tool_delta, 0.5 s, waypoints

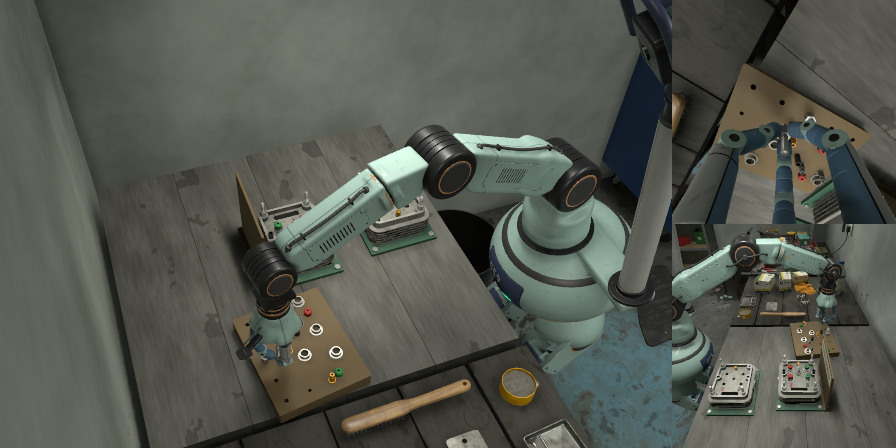R -104 1192 781, 1 100 0, -44 1 90, 9, tips 0 -12 147, 11 7 146, -11 7 147. Base. Camera 1287, 0 73 69, 100 -1 0

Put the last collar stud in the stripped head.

R432547493500499433491t500509496i488493493m512494493 B500500500
